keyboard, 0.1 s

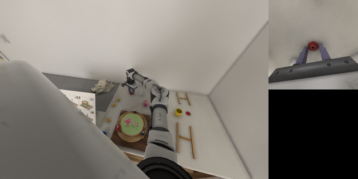R -28 628 641, 1 100 0, -74 0 67, 39. Base. Camera 648, 0 68 73, 100 0 0

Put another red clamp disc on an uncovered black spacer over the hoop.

> x36
